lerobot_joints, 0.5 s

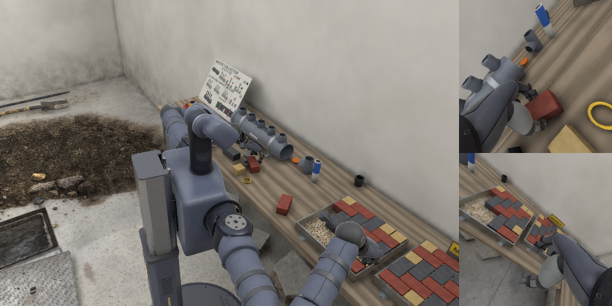R joints 81 98 -61 127 91 -70 20, 410 -379 1011, 0 0 -100, 98 20 0, 55, tips 15 12 125, 24 82 125, 6 81 126, -10 40 66, -22 39 60. L joints 56 92 -75 112 71 -37 21, 461 440 813, 0 0 -100, -99 14 0, 43, tips 16 -18 124, 24 -75 125, 7 -75 125, -10 -40 64, -21 -39 58. Torso joints 604. Base. Camera -215 -871 1875, 32 76 -56, 93 -37 2
{"right_j1.pos": 81.3, "right_j2.pos": 97.5, "right_j3.pos": -60.9, "right_j4.pos": 126.7, "right_j5.pos": 91.3, "right_j6.pos": -70.4, "right_j7.pos": 20.1, "right_grip.pos": 57, "right_thumb_x.pos": 15.0, "right_thumb_y.pos": 11.7, "right_thumb_z.pos": 124.6, "right_index_x.pos": 23.8, "right_index_y.pos": 81.6, "right_index_z.pos": 125.5, "right_middle_x.pos": 6.3, "right_middle_y.pos": 80.9, "right_middle_z.pos": 125.6, "right_ring_x.pos": -9.9, "right_ring_y.pos": 39.9, "right_ring_z.pos": 66.3, "right_little_x.pos": -21.7, "right_little_y.pos": 38.8, "right_little_z.pos": 59.7, "left_j1.pos": 56.1, "left_j2.pos": 92.3, "left_j3.pos": -74.9, "left_j4.pos": 111.9, "left_j5.pos": 71.2, "left_j6.pos": -36.6, "left_j7.pos": 20.6, "left_grip.pos": 44, "left_thumb_x.pos": 15.5, "left_thumb_y.pos": -17.8, "left_thumb_z.pos": 124.0, "left_index_x.pos": 23.9, "left_index_y.pos": -75.3, "left_index_z.pos": 125.1, "left_middle_x.pos": 6.6, "left_middle_y.pos": -75.4, "left_middle_z.pos": 124.9, "left_ring_x.pos": -10.0, "left_ring_y.pos": -40.0, "left_ring_z.pos": 63.8, "left_little_x.pos": -20.9, "left_little_y.pos": -39.3, "left_little_z.pos": 57.7, "t1.pos": 604.1, "forward.pos": 0.0, "left.pos": 0.0, "turn_left.pos": 0.0}

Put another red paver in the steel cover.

{"right_j1.pos": 81.3, "right_j2.pos": 97.7, "right_j3.pos": -60.9, "right_j4.pos": 126.7, "right_j5.pos": 91.4, "right_j6.pos": -70.2, "right_j7.pos": 19.9, "right_grip.pos": 57, "right_thumb_x.pos": 14.9, "right_thumb_y.pos": 12.0, "right_thumb_z.pos": 124.5, "right_index_x.pos": 23.8, "right_index_y.pos": 82.2, "right_index_z.pos": 125.5, "right_middle_x.pos": 6.3, "right_middle_y.pos": 81.5, "right_middle_z.pos": 125.5, "right_ring_x.pos": -9.9, "right_ring_y.pos": 39.8, "right_ring_z.pos": 66.3, "right_little_x.pos": -21.4, "right_little_y.pos": 38.8, "right_little_z.pos": 59.7, "left_j1.pos": 58.0, "left_j2.pos": 92.3, "left_j3.pos": -72.0, "left_j4.pos": 115.5, "left_j5.pos": 70.3, "left_j6.pos": -42.1, "left_j7.pos": 24.3, "left_grip.pos": 29, "left_thumb_x.pos": 19.5, "left_thumb_y.pos": -62.0, "left_thumb_z.pos": 108.1, "left_index_x.pos": 20.9, "left_index_y.pos": -51.3, "left_index_z.pos": 119.1, "left_middle_x.pos": 5.4, "left_middle_y.pos": -52.4, "left_middle_z.pos": 116.9, "left_ring_x.pos": -10.0, "left_ring_y.pos": -39.9, "left_ring_z.pos": 59.1, "left_little_x.pos": -20.9, "left_little_y.pos": -39.4, "left_little_z.pos": 54.0, "t1.pos": 604.2, "forward.pos": 0.0, "left.pos": 0.0, "turn_left.pos": 0.0}
